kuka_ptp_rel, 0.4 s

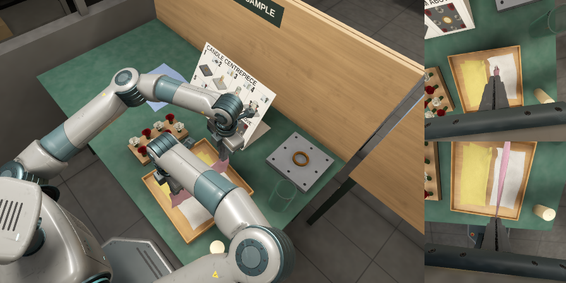R joints 127 23 -101 123 -59 76 -85, 415 -50 225, 0 1 -100, -5 -100 -1, 2. L joints 104 5 -85 75 -77 100 -111, 621 -61 224, -1 0 -100, -6 -100 0, 2. Torso joints 593. Base. Camera 265 -396 1078, 36 40 -84, 75 -66 1

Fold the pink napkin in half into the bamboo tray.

R: PTP_REL {A1 -0.03, A2 0.26, A3 -0.02, A4 0.13, A5 -0.05, A6 -0.01, A7 -0.10}
R: GRIP(0.0)
L: PTP_REL {A1 0.01, A2 -0.24, A3 -0.05, A4 -0.26, A5 -0.02, A6 0.04, A7 -0.03}
L: GRIP(0.0)
SET_base({forward -0.7, left 0.4, turn_left 0.01})
